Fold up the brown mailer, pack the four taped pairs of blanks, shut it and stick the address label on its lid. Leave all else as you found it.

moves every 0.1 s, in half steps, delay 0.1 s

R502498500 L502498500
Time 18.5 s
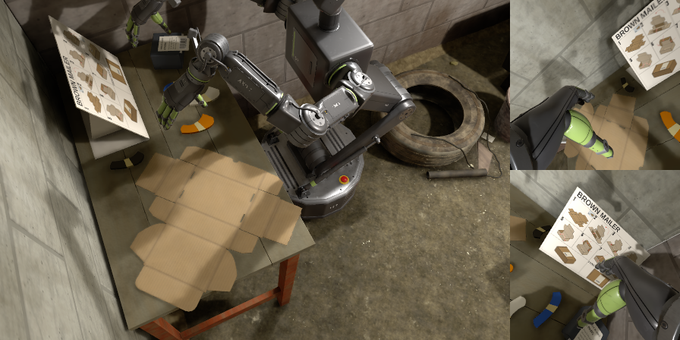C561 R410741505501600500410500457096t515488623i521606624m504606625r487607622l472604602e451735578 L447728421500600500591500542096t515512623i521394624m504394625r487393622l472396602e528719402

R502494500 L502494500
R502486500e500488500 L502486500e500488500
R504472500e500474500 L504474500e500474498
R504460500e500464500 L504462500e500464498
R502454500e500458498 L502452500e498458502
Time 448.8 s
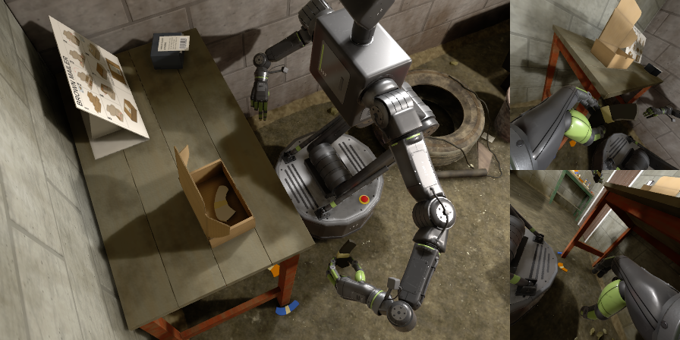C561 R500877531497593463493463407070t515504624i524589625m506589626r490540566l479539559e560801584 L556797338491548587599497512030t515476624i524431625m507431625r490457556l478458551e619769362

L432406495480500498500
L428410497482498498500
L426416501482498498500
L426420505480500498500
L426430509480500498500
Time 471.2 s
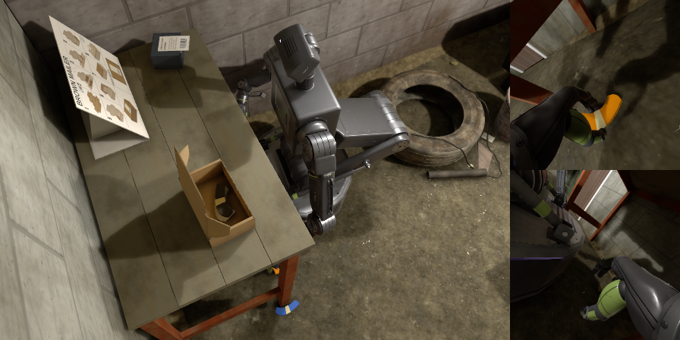C561 R471940552492593463480463409070t515504624i524589625m506589626r490540566l479539559e537865596 L511986393500600500549500587038t515481624i524429625m507428625r490458556l478458551e557873398

L530438496
L538434496e536450448
L548430494
L550432494
L532456496
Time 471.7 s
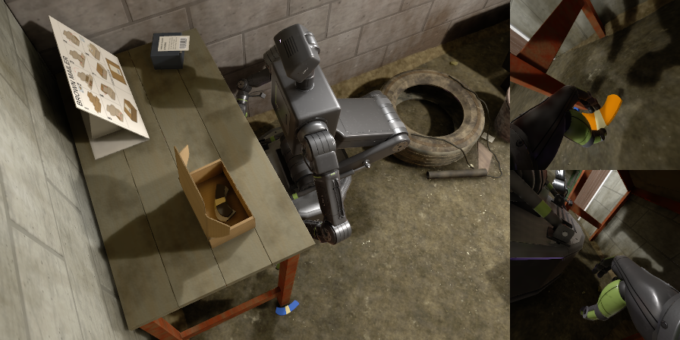C561 R471940552492593463480463409070t515504624i524589625m506589626r490540566l479539559e537865596 L522968392500600500549500587038t515481624i524429625m507428625r490458556l478458551e568859385

L510486498
hold
hold
hold
hold
B497502502
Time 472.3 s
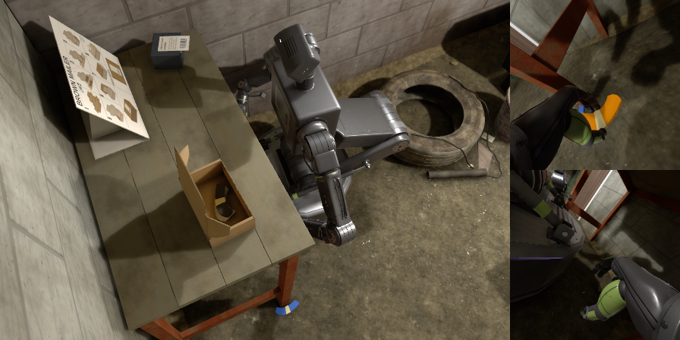C561 R471940552492593463480463409070t515504624i524589625m506589626r490540566l479539559e537865596 L523966391500600500549500587038t515481624i524429625m507428625r490458556l478458551e569857384

B488509508
B476518515
B465526522
L502500500 B457531527
B455533529
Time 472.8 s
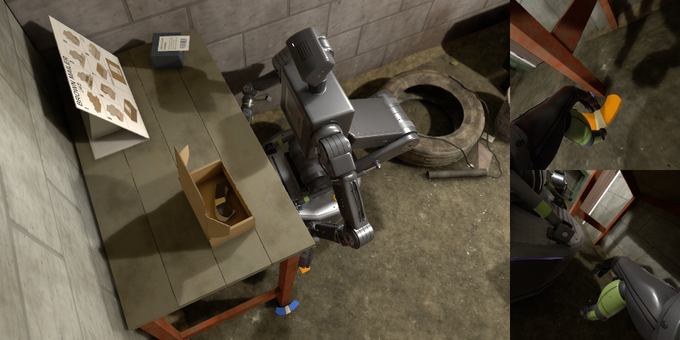C561 R484940542494593463486463408070t515504624i524589625m506589626r490540566l479539559e548865590 L547966385500600500544500590038t515481624i524429625m507428625r490458556l478458551e593857380

B457532527
B464527523
B473520517
B486510509
L498498500500498498500
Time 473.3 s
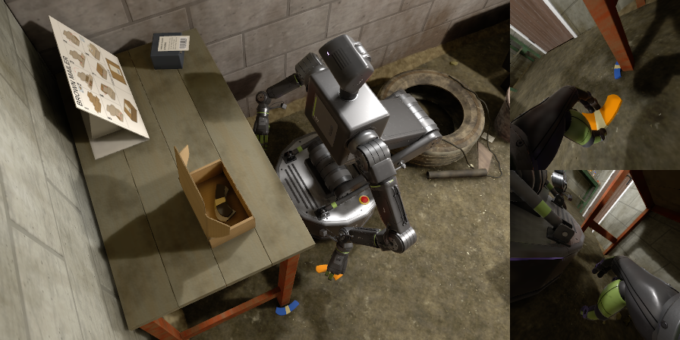C561 R502940531497593463493463407070t515504624i524589625m506589626r490540566l479539559e561865583 L576967379499600500537500593038t515481624i524429625m507428625r490458556l478458551e623857378

hold
hold
hold
hold
hold
